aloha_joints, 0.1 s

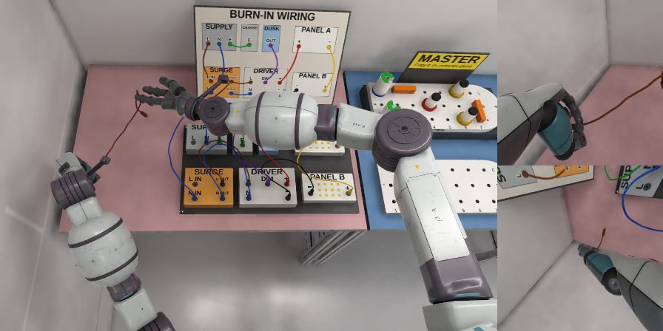R joints 100 14 -105 77 -4 -16 -84, 902 242 355, 59 70 41, 34 25 -91, 35, tips 72 128 91, 37 177 120, 6 189 126. L joints 37 17 12 93 8 -82 30, 773 464 100, 16 -21 -96, -79 -62 0, 0, tips 25 -49 134, 29 -67 137, 9 -56 78. Torso joints 552. Base. Camera 216 198 1201, 38 -18 -91, -28 -96 7
[0.645, 0.303, 0.214, 1.616, 0.137, -1.437, 0.521, 0.00, 0.025, -0.049, 0.134, 0.029, -0.067, 0.137, 0.009, -0.056, 0.078, 1.739, 0.239, -1.831, 1.341, -0.079, -0.285, -1.474, 0.29, 0.072, 0.128, 0.091, 0.037, 0.177, 0.120, 0.006, 0.189, 0.126, 0.552, 0.000, 0.000, 0.000]

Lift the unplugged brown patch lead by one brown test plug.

[0.645, 0.303, 0.215, 1.616, 0.137, -1.438, 0.521, 0.00, 0.027, -0.064, 0.125, 0.030, -0.052, 0.127, 0.009, -0.056, 0.078, 1.740, 0.239, -1.831, 1.342, -0.079, -0.287, -1.475, 0.29, 0.072, 0.128, 0.091, 0.038, 0.178, 0.119, 0.006, 0.189, 0.126, 0.552, 0.000, 0.000, 0.000]
